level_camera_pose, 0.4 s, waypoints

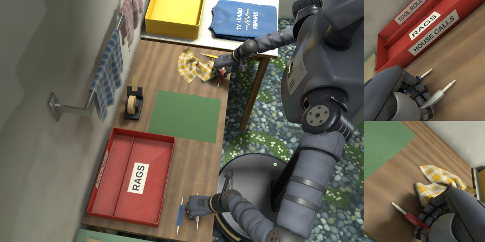R 231 1305 1109, 1 100 0, -98 1 18, 9, tips 16 35 124, 21 59 125, 4 58 125, -12 55 121, -28 55 109. L 102 1304 446, 0 100 0, 98 0 -20, 8, tips 16 -34 124, 21 -59 125, 4 -57 125, -12 -53 122, -28 -53 109. Base. Camera 2099, 3 84 54, 100 -3 0
R558826527501600500402501518009t500500500i500500500m500500500r500500500l500500500 L525826361500600500598500480008t500500500i500500500m500500500r500500500l500500500 B500500500

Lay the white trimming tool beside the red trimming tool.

R558822527501600500402501518000t500512496i500495499m500497499r499498500 L526822362500600500598500480000t499489497i500507498m500504498r500501500
